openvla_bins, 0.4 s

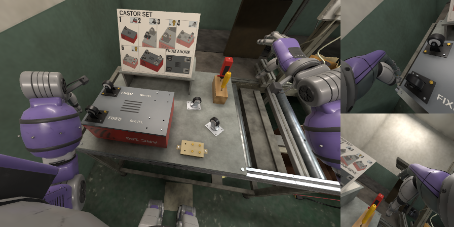R 317 -192 452, -1 -17 98, -2 -98 -17, 96, tips 15 -12 123, 21 106 124, 4 106 125, -13 107 122. L -375 -20 520, 1 58 82, 77 52 -37, 2, tips 15 -37 125, 21 -54 125, 3 -54 125, -12 -49 122. Base. Head 9 55. Camera 632, 0 -57 -82

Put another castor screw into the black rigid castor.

128 128 128 128 128 128 255 128 128 128 128 128 128 128 128 128 128 128 128 135 148 148 128 127 126 0 127 128 127 128 128 128 128 128 128 128 128 128 128 128 128 128 128
